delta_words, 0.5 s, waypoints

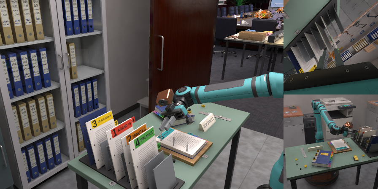R 99 531 924, -52 30 -80, 66 -46 -60, 22. Base. Camera 695, 0 38 93, 100 0 0

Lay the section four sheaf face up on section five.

R left 26 up 12 near 52 tipaway 5 ccw 3 tipleft 13 B500500500
